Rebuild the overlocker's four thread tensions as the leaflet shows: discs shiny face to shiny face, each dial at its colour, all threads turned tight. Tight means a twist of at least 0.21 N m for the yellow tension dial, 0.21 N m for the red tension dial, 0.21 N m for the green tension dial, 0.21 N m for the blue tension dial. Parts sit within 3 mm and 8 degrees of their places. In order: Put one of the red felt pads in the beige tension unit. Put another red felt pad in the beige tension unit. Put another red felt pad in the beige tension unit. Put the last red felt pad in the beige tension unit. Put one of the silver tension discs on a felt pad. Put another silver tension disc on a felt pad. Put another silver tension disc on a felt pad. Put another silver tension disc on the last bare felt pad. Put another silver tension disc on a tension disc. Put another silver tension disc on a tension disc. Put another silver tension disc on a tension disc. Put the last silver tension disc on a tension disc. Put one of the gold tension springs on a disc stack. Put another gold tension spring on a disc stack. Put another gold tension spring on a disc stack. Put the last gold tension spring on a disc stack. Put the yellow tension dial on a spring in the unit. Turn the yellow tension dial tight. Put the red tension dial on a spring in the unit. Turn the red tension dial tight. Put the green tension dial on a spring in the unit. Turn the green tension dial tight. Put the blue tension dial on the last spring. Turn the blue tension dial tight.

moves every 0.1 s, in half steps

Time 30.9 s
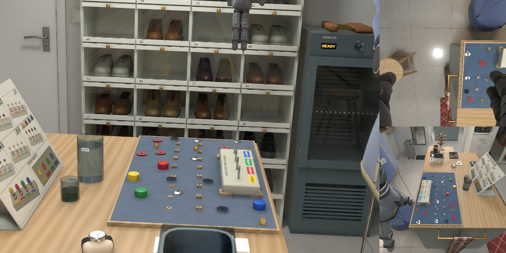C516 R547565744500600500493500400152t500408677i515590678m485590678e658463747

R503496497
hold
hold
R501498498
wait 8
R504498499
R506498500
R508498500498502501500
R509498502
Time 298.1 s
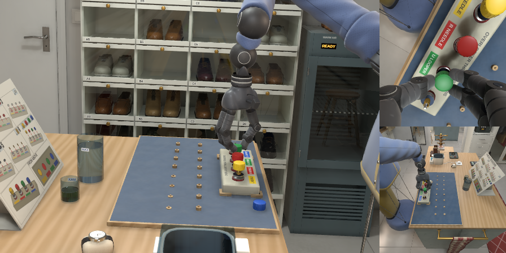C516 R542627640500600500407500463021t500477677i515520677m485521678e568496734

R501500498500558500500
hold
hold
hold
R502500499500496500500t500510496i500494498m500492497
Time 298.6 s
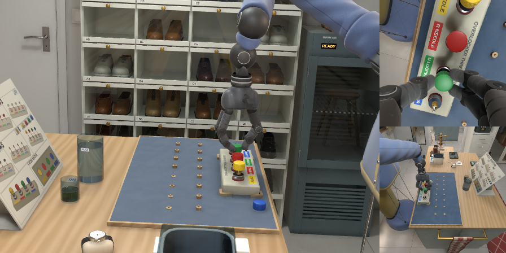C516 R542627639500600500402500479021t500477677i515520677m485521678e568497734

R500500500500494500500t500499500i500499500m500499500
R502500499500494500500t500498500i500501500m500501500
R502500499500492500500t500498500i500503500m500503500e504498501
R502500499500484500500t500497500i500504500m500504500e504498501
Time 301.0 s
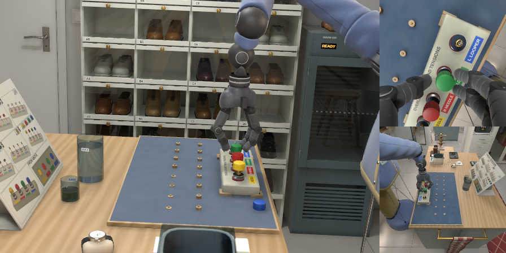C516 R540627639500600500592500538036t500470677i515528678m485528678e569492731

R503498495500404500500e502498501
R503498497499404498500
R505496496499404498500e505498503
R505496496500404500500
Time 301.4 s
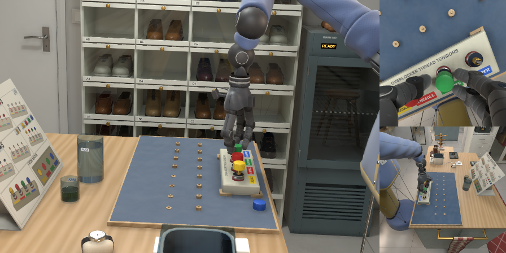C516 R541627639501600500544500590036t500470677i515528678m485528678e569491731

R503496497500404500500e503498503
R503498497500404500500e503498503
R503498497500406500500
R504498499500404500500e504500507
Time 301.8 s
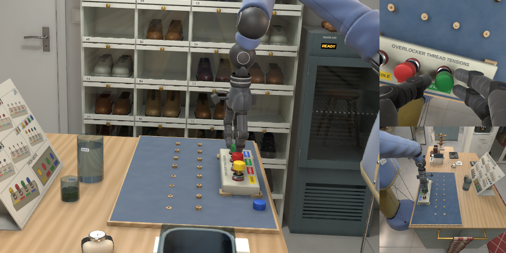C516 R541626639500600500474500597036t500470677i515528678m485528678e569490730

R504498501499404498500
R504498499499406498500e506498507
R504498499500404500500
R504496499500404500500e506498505
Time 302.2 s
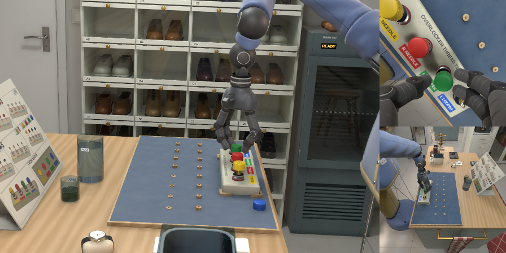C516 R541627639500600500417500555036t500470677i515528678m485528678e570489730

R502496499500424500500t500506500i500495500m500495500
R502496499500460500500
R501498498t500506500i500495500m500495500
R501498498500502500500t500506500i500495500m500495500
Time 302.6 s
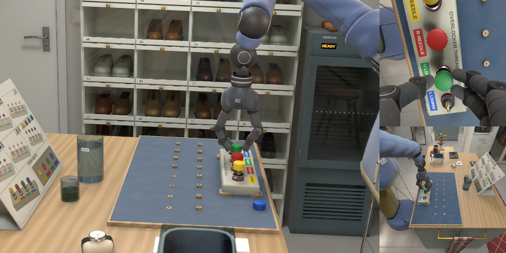C516 R542626639500600500403500522027t500475677i515524678m485524678e570489730

R501498498500510500500t500501500i500495500m500495500
R501498498500518500500i500495500m500498500
R501498496500540500500t500509497i500495498m500495498e501502504
R501498496500572500500t500517494i500491496m500490496
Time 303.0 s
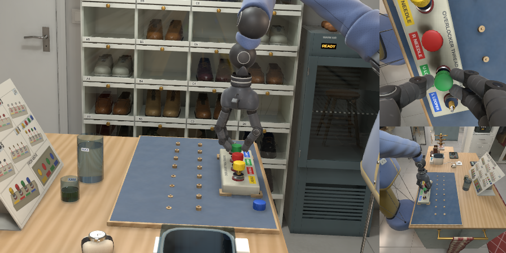C516 R541626639500600500408500538024t500475677i515521679m485522679e570489730

R501498496501590502500t500523490i500487494m500485494e500506506
R501498496501596502500t500521491
R499496496500598500500i500486495e500508506
R499496496500598500500m500485495
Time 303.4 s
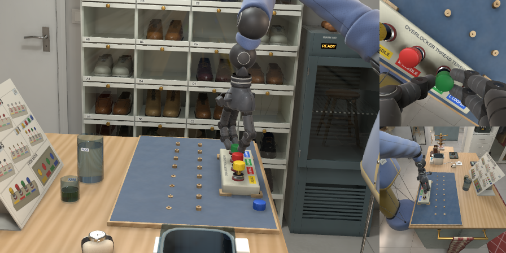C516 R541627639500600500454500589021t500477676i515521678m485522678e570490730

R499496498502596501500t500520492e500508506
R499496498502596501500e500506506
R499496498500596500500
R499496498500596500500e503508510
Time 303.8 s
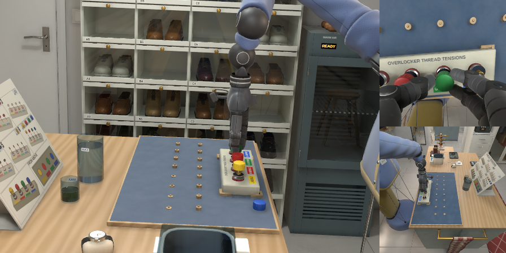C516 R541627639500600500525500597021t500478676i515521678m485522678e569491731

R499496498501596502500
R499496498502598501500e500506506
R499496498500598500500
R499496498500596500500e502508508
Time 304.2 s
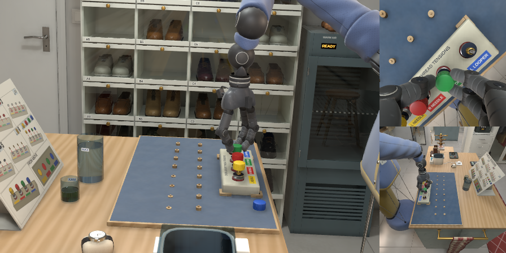C516 R540627639500600500583500556021t500478676i515522678m485522678e569492732

R500496500501596502500
R502496499502596501500e502506508
R502496499500596500500m500483494
R501496498500598500500e503508510
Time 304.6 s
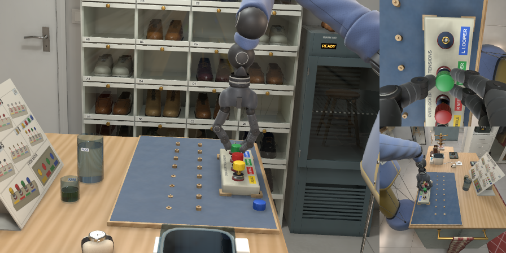C516 R540627640500600500599500487021t500478676i515522678m485522678e569493733

R502496499500598500500
R501496498502596501500e500506506
R501496498502596501500
R501496498500596500500e504508507
